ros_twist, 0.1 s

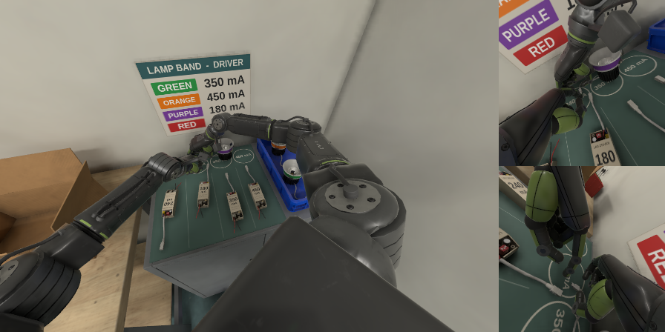R 607 -310 919, 15 -5 -99, 67 74 6, 12, tips 17 28 107, 17 66 107, 6 43 74, -10 40 66, -21 39 59. L 521 -235 932, -8 -20 -98, -84 54 -5, 0, tips 33 -78 95, 29 -109 121, 5 -40 64, -10 -38 59, -22 -37 54. Base. Head -47 47. Camera 79 -62 1447, 47 -50 -73, -73 -69 0

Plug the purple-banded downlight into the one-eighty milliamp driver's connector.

right_twist: {linear: {x: 0.006, y: 0.000, z: -0.003}, angular: {x: 0.01, y: 0.00, z: 0.08}}
right_gripper: {position: 0.012}
right_thumb: {thumb_x: 0.000, thumb_y: 0.000, thumb_z: 0.000}
right_index: {index_x: 0.000, index_y: 0.000, index_z: 0.000}
right_middle: {middle_x: 0.000, middle_y: 0.000, middle_z: 0.000}
right_ring: {ring_x: 0.000, ring_y: 0.000, ring_z: 0.000}
right_little: {little_x: 0.000, little_y: 0.000, little_z: 0.000}
left_twist: {linear: {x: -0.020, y: -0.017, z: -0.001}, angular: {x: -0.10, y: -0.10, z: -0.36}}
left_gripper: {position: 0.000}
left_thumb: {thumb_x: 0.000, thumb_y: 0.000, thumb_z: 0.000}
left_index: {index_x: 0.000, index_y: 0.000, index_z: 0.000}
left_middle: {middle_x: 0.000, middle_y: 0.000, middle_z: 0.000}
left_ring: {ring_x: 0.000, ring_y: 0.000, ring_z: 0.000}
left_little: {little_x: 0.000, little_y: 0.000, little_z: 0.000}
cmd_vel: {linear: {x: 0.000, y: 0.000}, angular: {z: 0.00}}
head: {pan: 0.00, tilt: 0.00}
